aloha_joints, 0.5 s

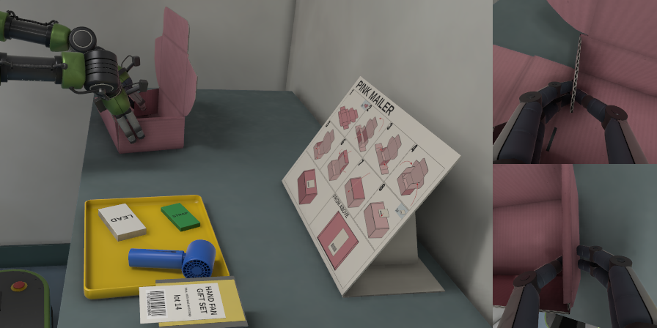R joints -3 -10 96 51 -71 66, 474 -98 50, 43 16 -89, 13 -99 -11, 5, tips 0 -12 142, 12 10 144, -12 10 144. L joints -11 -11 91 35 -35 85, 527 143 35, 59 20 -79, 33 -95 0, 0, tips 0 4 143, 12 -9 145, -12 -10 148. Torso joints 738. Base. Camera 294 -1363 584, 32 85 -43, 94 -32 9
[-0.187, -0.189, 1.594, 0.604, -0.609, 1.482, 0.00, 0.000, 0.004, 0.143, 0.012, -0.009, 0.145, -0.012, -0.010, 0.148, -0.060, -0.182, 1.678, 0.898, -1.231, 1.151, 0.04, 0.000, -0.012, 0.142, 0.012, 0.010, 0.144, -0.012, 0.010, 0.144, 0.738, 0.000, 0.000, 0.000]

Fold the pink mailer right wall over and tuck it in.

[-0.166, -0.174, 1.545, 0.660, -0.632, 1.441, 0.00, 0.000, -0.018, 0.130, 0.012, 0.010, 0.137, -0.012, 0.013, 0.136, -0.007, -0.163, 1.648, 0.984, -1.305, 1.090, 0.00, 0.000, 0.000, 0.138, 0.012, -0.003, 0.139, -0.012, -0.005, 0.139, 0.737, 0.000, 0.000, 0.000]
